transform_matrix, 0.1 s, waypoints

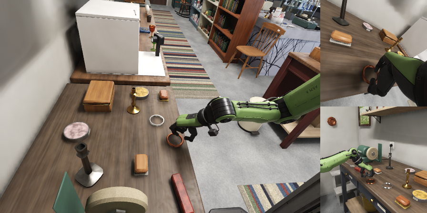R 413 -315 895, 0 0 -100, 84 -54 0, 11, tips 17 28 106, 17 66 108, 6 43 74, -10 40 66. Camera 603 131 1442, -14 -75 -64, -99 10 10
matrix: 0.536 0.844 0.000 0.413 0.844 -0.536 0.000 -0.315 0.000 0.000 -1.000 0.895; gripper: 0.011; thumb: 0.017 0.028 0.106; index: 0.017 0.066 0.108; middle: 0.006 0.043 0.074; ring: -0.010 0.040 0.066

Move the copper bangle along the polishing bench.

matrix: 0.499 0.867 -0.001 0.407 0.867 -0.499 0.002 -0.317 0.001 -0.002 -1.000 0.863; index: 0.018 0.066 0.107; middle: 0.006 0.043 0.075; ring: -0.010 0.040 0.067
